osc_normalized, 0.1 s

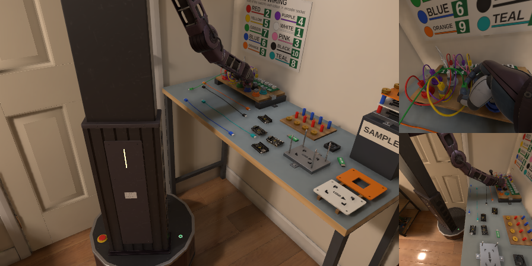R 345 -492 885, 69 31 -65, 42 -91 2, 3, tips 15 28 91, 15 49 92, 6 38 53, -9 36 47, -18 35 43. Base. Camera -1058 -228 1446, 85 -4 -53, -4 -100 1

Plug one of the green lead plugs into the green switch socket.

[0.000, -0.001, -0.005, -0.004, 0.004, 0.031, 1.00, 0.000, 0.000, 0.000, 0.000, 0.000, 0.000, 0.000, 0.000, 0.000, 0.000, 0.000, 0.000, 0.000, 0.000, 0.000, 0.000, 0.000, 0.000]
